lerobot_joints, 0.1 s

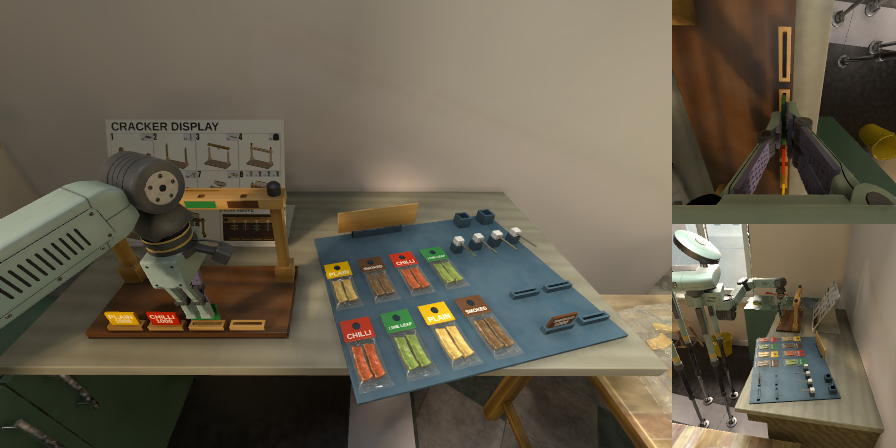R joints -73 103 73 117 70 98 62, 623 83 79, 0 -1 -100, -94 34 0, 4. Torso joints 608. Base. Head -20 36. Camera 238 -30 493, 76 -28 -59, -34 -94 0
{"j1.pos": -73.2, "j2.pos": 103.2, "j3.pos": 72.9, "j4.pos": 117.0, "j5.pos": 69.8, "j6.pos": 98.4, "j7.pos": 62.4, "grip.pos": 3, "t1.pos": 607.8, "forward.pos": 0.0, "left.pos": 0.0, "turn_left.pos": 0.0, "pan.pos": -20.0, "tilt.pos": 36.0}

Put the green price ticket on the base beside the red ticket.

{"j1.pos": -73.3, "j2.pos": 103.0, "j3.pos": 73.2, "j4.pos": 117.3, "j5.pos": 70.1, "j6.pos": 98.1, "j7.pos": 62.3, "grip.pos": 0, "t1.pos": 607.9, "forward.pos": 0.1, "left.pos": 0.1, "turn_left.pos": 0.0, "pan.pos": -20.1, "tilt.pos": 36.0}
